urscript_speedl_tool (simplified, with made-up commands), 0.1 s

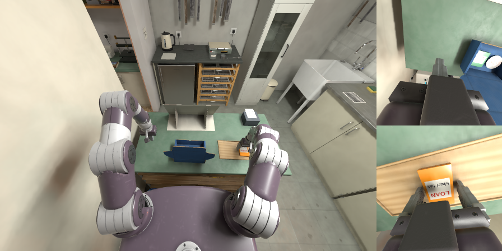R 426 898 476, 0 100 0, 100 0 -8, 84. L -244 741 475, 0 100 7, 100 1 -1, 0. Base. Head 0 52. Camera 1793, 0 79 62, 100 0 0

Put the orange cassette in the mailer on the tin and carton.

right: speedl(in_tool([0.000, 0.000, 0.000, 0.00, 0.00, 0.00]), a=5)
right: rq_move(27)
left: speedl(in_tool([0.000, 0.000, 0.000, 0.00, 0.00, 0.00]), a=5)
left: rq_move(254)
set_base([0.000, 0.000, 0.00])
set_head([0.00, 0.00])
